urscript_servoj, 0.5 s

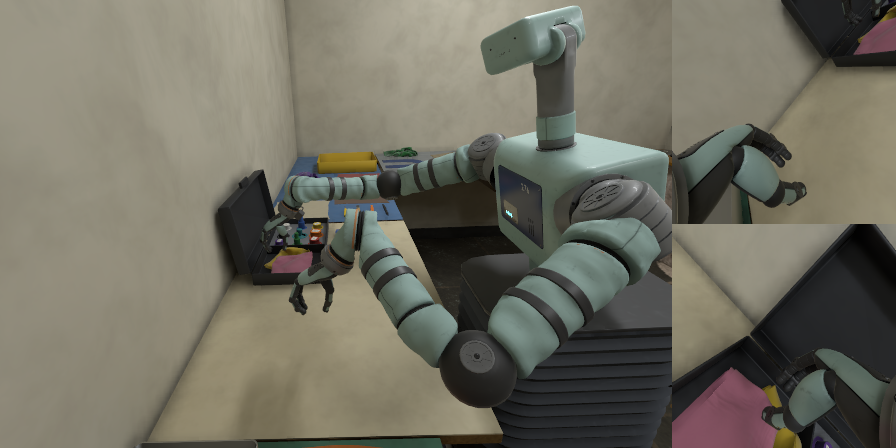R joints 67 41 -35 62 69 -79 46, 705 -268 79, -6 0 -100, 100 0 -6, 32, tips 13 17 104, 18 62 105, 3 62 105. L joints 61 39 -41 108 70 -111 90, 561 103 119, 0 0 -100, -100 10 0, 32, tips 13 -17 104, 18 -61 105, 3 -62 106. Torso joints 186. Base. Camera 493 706 548, 2 -93 -38, -100 -1 -4
servoj([1.1680, 0.7215, -0.6092, 1.0748, 1.1957, -1.3777, 0.8074]) # right
rq_move(154) # right
set_thumb([0.013, 0.017, 0.104]) # right
set_index([0.018, 0.062, 0.105]) # right
set_middle([0.003, 0.062, 0.105]) # right
servoj([1.0706, 0.6747, -0.7078, 1.8795, 1.2253, -1.9335, 1.5732]) # left
rq_move(155) # left
set_thumb([0.013, -0.017, 0.104]) # left
set_index([0.018, -0.061, 0.105]) # left
set_middle([0.003, -0.062, 0.106]) # left
set_torso([0.186])
set_base([0.000, 0.000, 0.0000])

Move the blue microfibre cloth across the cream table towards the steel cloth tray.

servoj([0.9449, 0.9704, -0.5106, 1.4774, 1.2995, -1.4197, 0.8584]) # right
rq_move(153) # right
servoj([1.1741, 0.4439, -0.8290, 1.7940, 1.1679, -1.9267, 1.5566]) # left
rq_move(154) # left
set_thumb([0.013, -0.017, 0.105]) # left
set_base([0.000, 0.000, -0.0002])
